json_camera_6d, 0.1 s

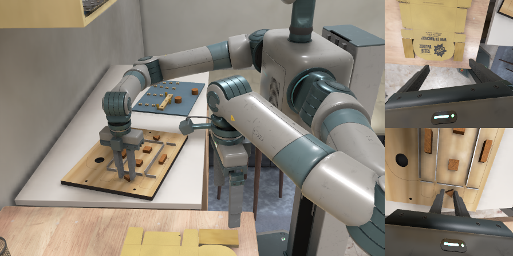R -215 153 1197, 2 87 50, 96 12 -25, 29. L 77 163 823, 3 86 50, -16 -49 86, 128. Base. Camera 761, -3 -87 -50
{"right": {"position": [-0.215, 0.153, 1.197], "rotation": [0.280, -0.485, 0.829, 0.960, 0.119, -0.255], "gripper": 0.029}, "left": {"position": [0.077, 0.163, 0.823], "rotation": [-0.987, 0.102, -0.125, -0.159, -0.493, 0.855], "gripper": 0.128}, "base": [0.000, 0.000, 0.000]}

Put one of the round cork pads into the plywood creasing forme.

{"right": {"position": [-0.212, 0.125, 1.192], "rotation": [0.280, -0.485, 0.829, 0.960, 0.119, -0.255], "gripper": 0.029}, "left": {"position": [0.077, 0.163, 0.823], "rotation": [-0.987, 0.102, -0.125, -0.159, -0.492, 0.856], "gripper": 0.128}, "base": [0.000, 0.000, 0.000]}
